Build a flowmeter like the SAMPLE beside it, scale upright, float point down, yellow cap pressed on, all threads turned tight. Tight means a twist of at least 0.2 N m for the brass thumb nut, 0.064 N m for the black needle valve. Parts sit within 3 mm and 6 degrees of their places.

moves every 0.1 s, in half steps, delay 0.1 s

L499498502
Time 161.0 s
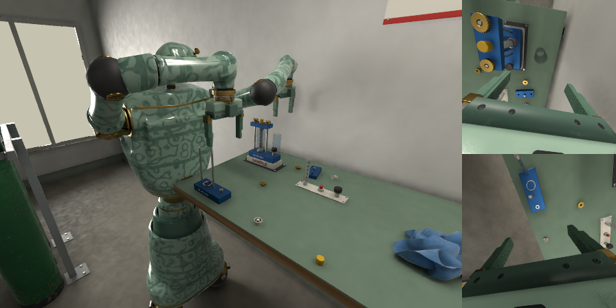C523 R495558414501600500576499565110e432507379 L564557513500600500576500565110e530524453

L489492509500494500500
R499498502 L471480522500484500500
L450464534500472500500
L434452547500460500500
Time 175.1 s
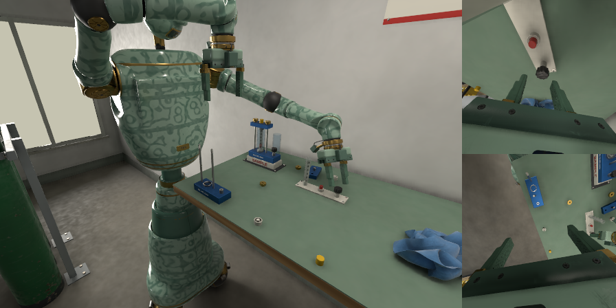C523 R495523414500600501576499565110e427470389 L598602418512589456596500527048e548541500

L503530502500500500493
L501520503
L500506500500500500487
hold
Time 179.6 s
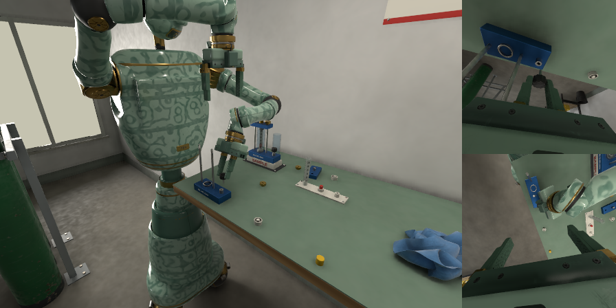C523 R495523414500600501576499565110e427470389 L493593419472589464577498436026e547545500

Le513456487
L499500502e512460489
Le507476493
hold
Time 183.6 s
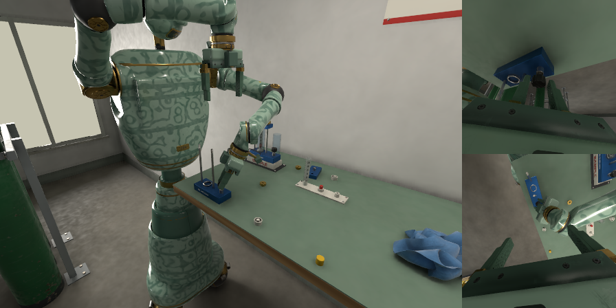C523 R495523414500600501576499565110e427470389 L491601419457590492516499401035e545531483

L499500497500388500500e496586577
L503500495499410502500
L502500497499456502500
L498502499500514500487
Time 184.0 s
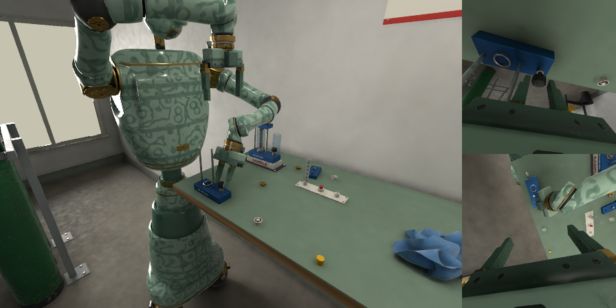C523 R495523415500600501576499565110e427470389 L491601418472589464576498435035e546545499

L498502503501568498500
L498502503501600498500
L501502503502608501492
L501502503500610500500
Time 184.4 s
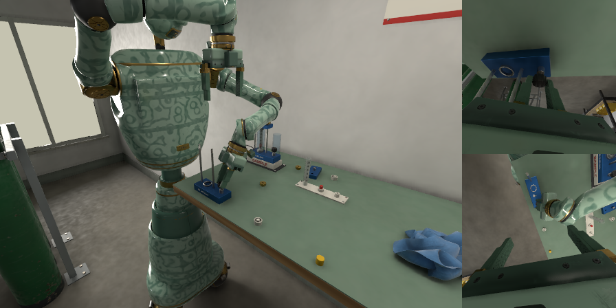C523 R495523415500600501576499565110e427470389 L491601419458590485532499405027e546541493

L501502503498610499500
L502504501500610500500
L503504502499610502500
L503504502497608501500
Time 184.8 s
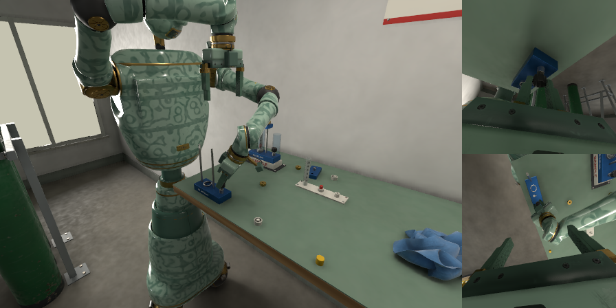C523 R495523415500600500576499565110e427470389 L491601420462589524451502413027e538532474

L504504501497608501500
L503504499499584502500
L501504498497540501500
L499504497497488501510
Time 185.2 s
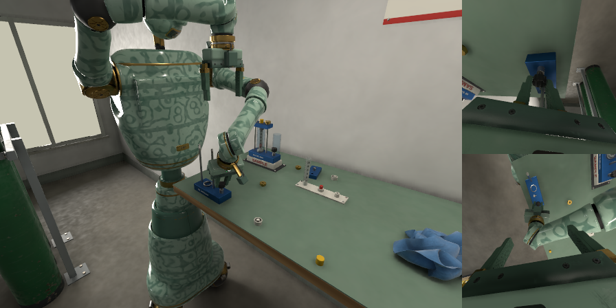C523 R495523415500600501576499565110e427470389 L492601421485589544407503463027e525525459

L498502496497436501508
L498500496498404499500
L498496499498396499500
L497496498500396500500
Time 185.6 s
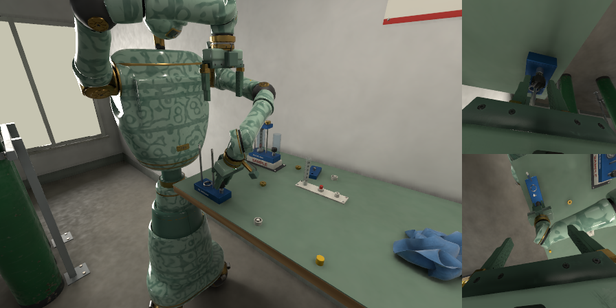C523 R495523414500600501576499565110e427470389 L492601420467590529437501422035e532528466

L498498496500396500500
L499500497500396500500
L499500497500396500500e532540582
L499498497500396500500
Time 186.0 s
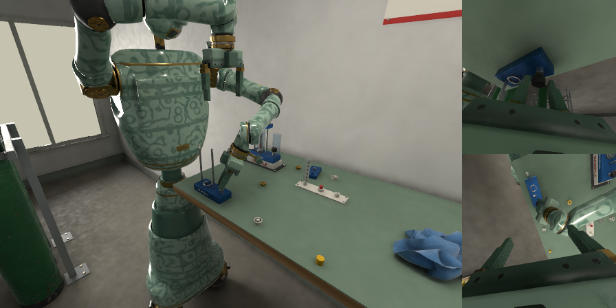C523 R495523414500600501576499565110e427470389 L491601419457590495511499401035e544536484

L501498498500396500500
L498498499499420502500
L498500499499462502500
L500502500502514501487
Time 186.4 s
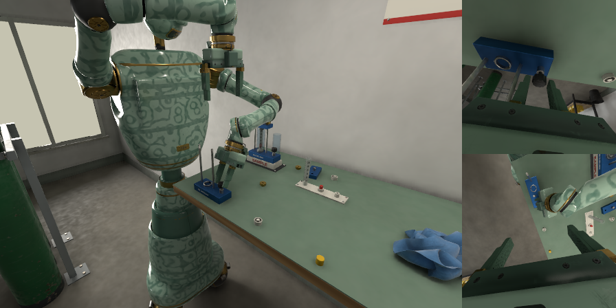C523 R495523415500600501576499565110e427470389 L491601419469589467569498428035e547543497

L498502503503566499500
L499502502500594500500
L499502502500602500500
L501502503500604500492
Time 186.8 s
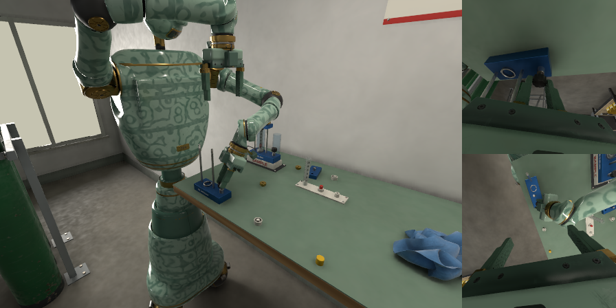C523 R495523415500600501576499565110e427470389 L491601419457590489525500403027e546539491

L501504503500604500500
L502504501498604499500
L502504501498604499500
L502504501497602501500
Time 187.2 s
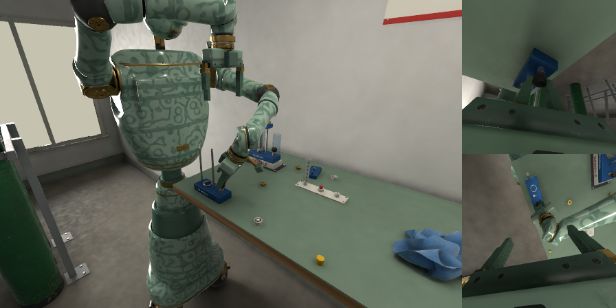C523 R495523415500600500576499565110e427470389 L491601420463589525447502415027e538531473

L503506499499602502500
L503506499499580502500
L501506498497538501500
hold
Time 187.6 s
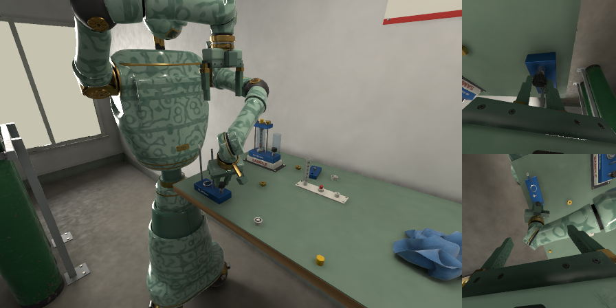C523 R495523415500600501576499565110e427470389 L492601421485589544407503464027e525524459

hold
hold
L498504499498456499510
L497502501498412499508
